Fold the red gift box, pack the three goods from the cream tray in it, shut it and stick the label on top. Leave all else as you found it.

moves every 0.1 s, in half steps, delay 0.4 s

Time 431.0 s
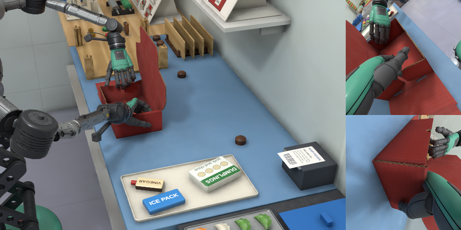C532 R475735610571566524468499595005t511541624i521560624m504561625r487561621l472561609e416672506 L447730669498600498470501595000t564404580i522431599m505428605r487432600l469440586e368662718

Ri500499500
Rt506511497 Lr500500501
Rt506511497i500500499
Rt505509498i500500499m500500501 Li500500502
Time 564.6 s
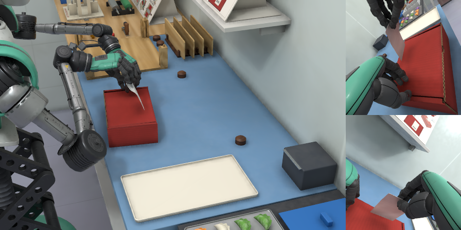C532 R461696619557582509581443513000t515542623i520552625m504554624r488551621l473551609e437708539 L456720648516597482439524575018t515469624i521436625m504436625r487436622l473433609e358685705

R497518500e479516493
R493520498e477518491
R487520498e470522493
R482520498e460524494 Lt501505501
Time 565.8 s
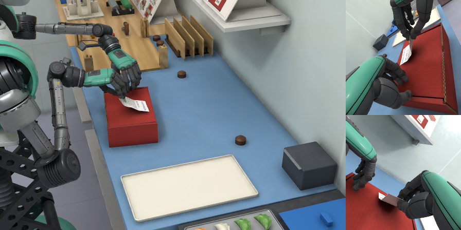C532 R454709618557582509581443513000t515541623i521552625m504554625r488551621l473551609e419720534 L456720648516597482439524575019t515470624i521436625m504436625r487436622l473433609e358684705

R497516500 Lt500506501
hold
hold
R501500501500500500500t501507498i499491496m500495498r500498499 Lt501507502
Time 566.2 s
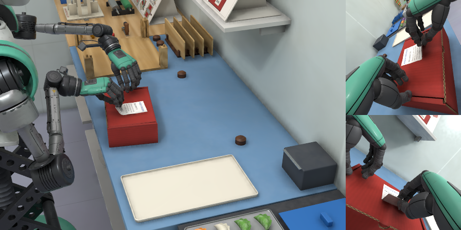C532 R451717618557582509581442513000t515542623i521552625m504554625r488551621l473551609e415721530 L456720648516597482439524575019t515470624i521436625m504436625r487436622l473433609e358684705

hold
hold
L500510500
R501500501 Lt501507501
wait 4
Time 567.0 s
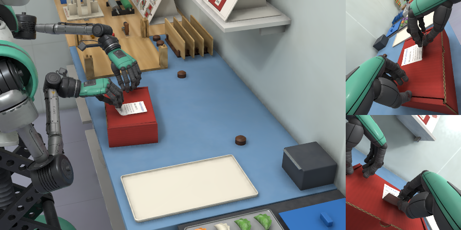C532 R451717618558581510580442513000t514542623i521552625m504554625r488552621l473551609e415721530 L456720648516597482439524575020t515470625i521436625m504436625r487436622l473433609e358685705

Rt501504498i500496498m500498499r500499500
Rt500501500i500500501m500499500r500501500
Rt500499500i500501500m500501500l500501500
Rt500498500i500502500m500502500r500502500l500502500 L499508501
Rt500498500i500504500m500503500r500503500l500503500 Lt501507501
Rt500497500i500503500m500504500r500503500l500504500
R500500500t500490500i500509500m500508500r500511500l500511500
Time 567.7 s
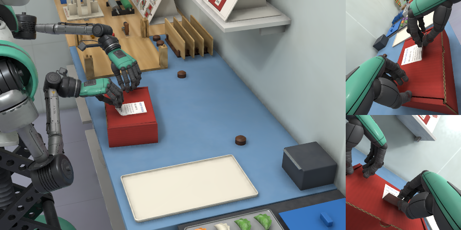C532 R451717618557581510580442513000t514541624i521553626m504554625r488552621l473551609e415721530 L456720648516597482439524575020t515470624i521436625m504436625r487436622l473433609e358685705

Rt501488501r500508500l500509500
Rt501488500i500507500r500508500
Rt502492500l500506500
R497502500t502495500
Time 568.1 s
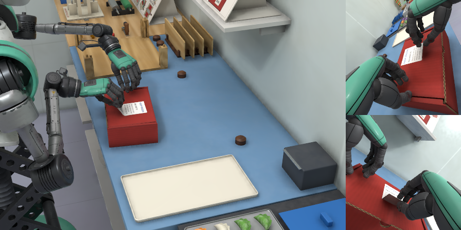C532 R451717618557581510580442513004t514538624i521556625m504558625r488555621l473555609e415721530 L456720648516597482439524575020t515471624i521436625m504436625r487436622l473433609e358685705

R490504498499500501500
R482502498t502500500
R475496497t501501500
R472492497t500501501e467510501
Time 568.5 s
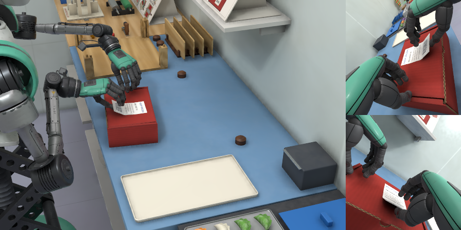C532 R451717618557581510580442513024t514525624i521564625m504564625r488564621l473565609e415721530 L456720648516597482439524575020t515471624i521436625m504436625r487436622l473433609e358685705

R472490497t499504500e460512502 L500510500
R489478500500500508500t499504500e490506515 Lt500506501
R518458505497500523500t499503500e516498540
R540460506494500528500e519496548 L501508501
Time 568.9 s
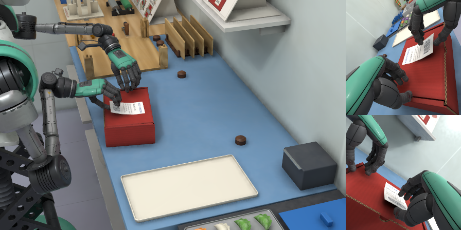C532 R447717617557582509581442513024t516525624i521564625m504564625r488565621l473567609e413722530 L456720648516597482439524575020t516471624i521436625m504436625r487436622l473433609e358684705

R547482508494500525500 Lt501505501
R547502508497500523500 Lt500505501
R547506508498500521500
R556508509497500523500
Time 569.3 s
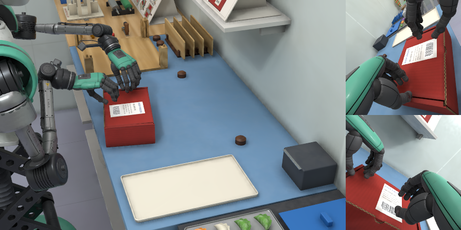C532 R447711617548587508586451514020t515529624i521564625m504564625r488565621l473567609e410723534 L456720648516597482439524576021t515471624i521436625m504436625r487436622l473433609e358685705

R575512514494500528500
R585516515494500528500 Lt500504501
R585520515497500523500
R569526511498500513500e527486513
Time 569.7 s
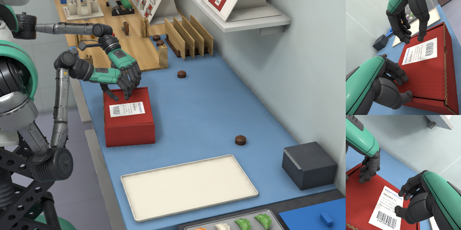C532 R456711619532595506593468515020t515529624i521564625m504564625r488565621l473567609e412722541 L456720648516597482439524576021t515471624i521436625m504436625r487436622l473433609e358684705

R545532506500500506500e521492493 Lt499504501
R523528503e516498485
R510516502
hold
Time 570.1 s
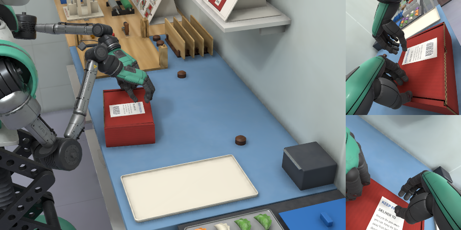C532 R473715622513599502598487516020t515529624i521564625m504564625r488565621l473567609e417719550 L456720648516597482439524575020t516471624i521436625m504436625r487436622l473433609e358684705

hold
hold
R500500500 Lt499504501
hold
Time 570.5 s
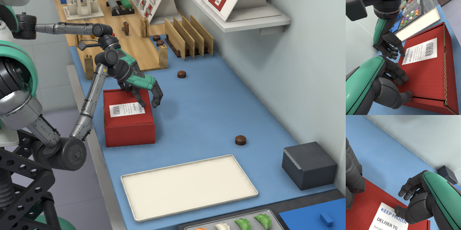C532 R477720622512599502598488516020t515529624i521564625m504564625r488565621l473567609e421718549 L456720648516597482439524575020t515471625i521436625m504436625r487436622l473433609e358685705

R500502500
R501504501 Lt499503500
R501506501
R500506500
R489504497
R475504494
R468504492 Lt499503501
R468504492
R468504492t500497501
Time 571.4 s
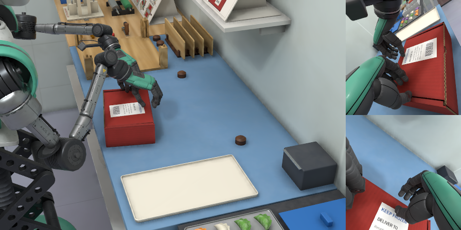C532 R477720622512599502598488516019t515530624i521564625m504564625r488565621l473567609e420718548 L456720648516597482439524575020t515471624i521436625m504436625r487436622l473433609e358685705

R468504492t500496501
R468504492
R468504492t500495501
R468504492
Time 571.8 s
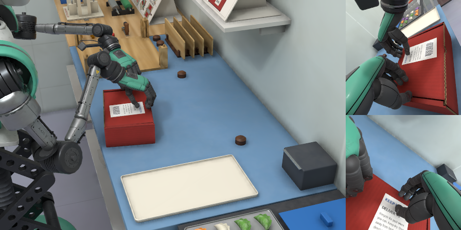C532 R470720621512599502598488516017t515532624i521564625m504564625r488565621l473567609e417720547 L456720648516597482439524575020t515471624i521436625m504436625r487436622l473433609e358685705

R468504492
R469504494t499495501
R469504494t499495501
R468504492
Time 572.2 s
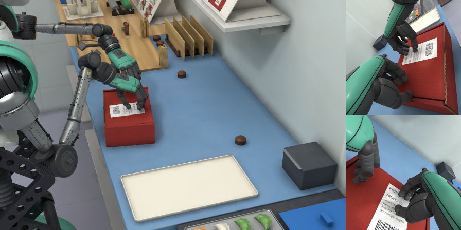C532 R463720619512599502598487516018t515531624i521564625m504564625r488565621l473567609e414721545 L456720648516597482439524575020t515471624i521436625m504436625r487436622l473433609e358685705

R470504493
R480504497 Lt499502501
hold
hold
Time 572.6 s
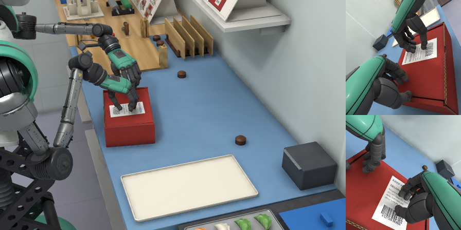C532 R456720618512599503598487516019t515530624i521564625m504564625r488565621l473567609e411723543 L456720648516597482439524575020t515471624i521436625m504436625r487436622l473433609e358685705

hold
R514478497499496501500t499492500i500503500m500503500r500503500l500503500 L507484504500494503500t499505500i500498500m500498500r500498500l500498500
R530454493499490501500t499486500i500509500m500509500r500509500l500509500 L513458513501488504500t499511500i500493500m500492500r500492500l500492500
R553442477500482500500t500486499i500514500m500514500r500511501l500512500 L511440534501480504500t500515499i500487500m500487500r500490500l500488500
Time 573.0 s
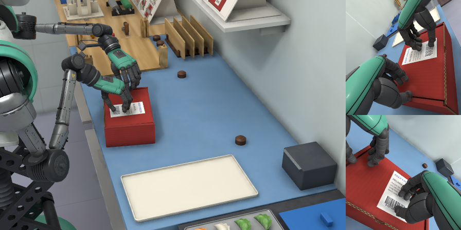C532 R452720617512599502598488516020t515530624i521564625m504564625r488565621l473567609e409723542 L456720648516597482439524575020t515471625i521436625m504436625r487436622l473433609e358685705

R567446457500476500500t501486500i500517500m500514501r500512501l500516500e556480465 L505440554503472506500t501515499i500484500m500483500r500485500l501487500
R574460436500472500500t501486500i500517500m500516501r500514501l501514500e559476432 L493454571506472506500t501515500i500482500m500482500r500482500l501486500
R577478425500470500500t501489500i500513500m500514500r500514500l501510499e536482420 L488470579506478506500t500513500i500486500m500486500r500483500l500488499
R576488420500474500500r500512499 L485484571503486506500t500508500i500491500l500493499
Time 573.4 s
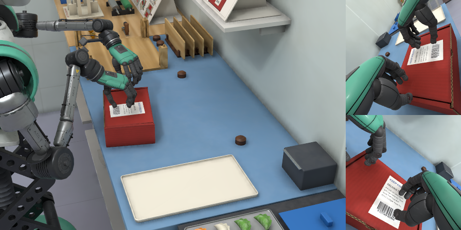C532 R457714615511599502597489522035t514520625i521569625m504569625r488570621l473572610e412722544 L458714650514598483434522572031t514477625i521432625m504431625r487431622l472429610e359683705

R575488419500480500500t500497500l499505499 L488490554501492501500l499495498
R575488419500486500500l499503499 L493494530501496501500
R573490423500490500500l499502499 L498498510
R562492434
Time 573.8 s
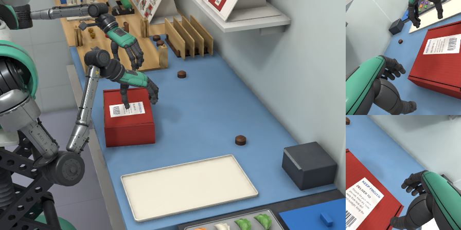C532 R473707601510599504590489541069t515504624i521589625m504588626r488587622l473589609e422718532 L456705666513599489421517559069t515495625i521412626m504411625r487411622l473411609e353676709

R545494451
R523496475500500500500
R507498493
hold
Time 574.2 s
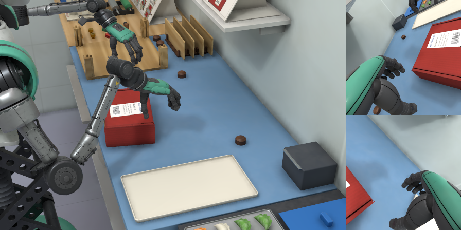C532 R489705584509599505586489550073t515502625i521590625m504591625r488592621l473589609e424715520 L455704671512599490419516557072t515497624i521409626m504410625r487408622l473411609e350673710

hold
hold
hold
hold
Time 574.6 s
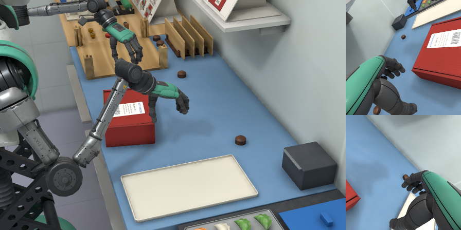C532 R493704580509599506586489551073t515503625i521590625m504591625r488592621l473589609e426714518 L455704671512599490419516557072t515497624i521409626m504410625r487408622l473411609e350673710

hold
hold
hold
hold
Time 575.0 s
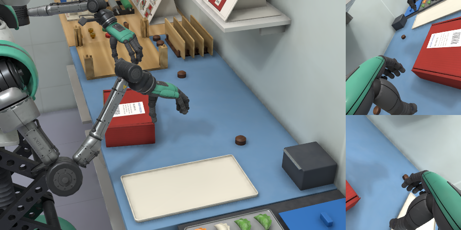C532 R493704580509599506586489551073t515503625i521590625m504591625r488592621l473589609e425714518 L455704671512599490419516557072t515497624i521409626m504410625r487408622l473411609e350673710

hold
hold
hold
hold
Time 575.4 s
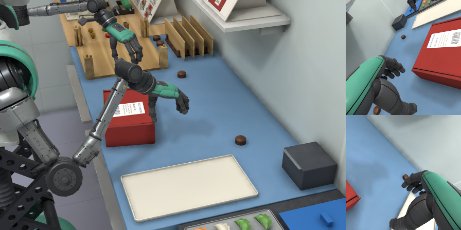C532 R493704580509599506586489551073t515503625i521590625m504591625r488592621l473589609e425714518 L455704671512599490419516557072t515497624i521409626m504410625r487408622l473411609e350673710

done
